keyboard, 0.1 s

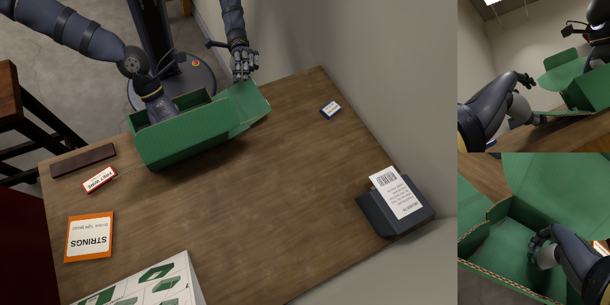R -100 615 324, 17 98 4, 46 -4 -89, 6, tips 17 39 122, 23 62 125, 6 58 122, -10 41 62, -21 39 56. L 58 558 460, 3 28 -96, -8 96 28, 74, tips 16 -2 125, 24 -91 125, 6 -91 125, -10 -40 66, -21 -39 60. Base. Camera 631, 4 92 39, 100 -5 0

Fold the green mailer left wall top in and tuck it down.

R> z12 ring 0 0 2 L> a1 r8 s1 e1 j1 x3
